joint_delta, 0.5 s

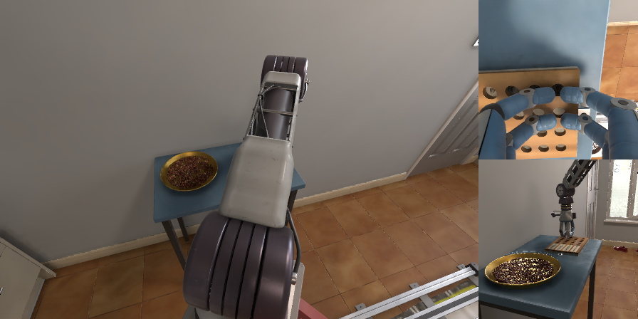R joints 83 71 65 -3 47 62, 282 -692 21, -4 4 -100, -81 -59 1, 5, tips 18 -11 130, 18 10 130, -18 10 130, -18 -10 130. Torso joints 528. Head -69 42. Camera 173 112 707, 27 -70 -66, -93 -36 0

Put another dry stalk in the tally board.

R500489506500505500501t500500500i500500500m500500500r500500500
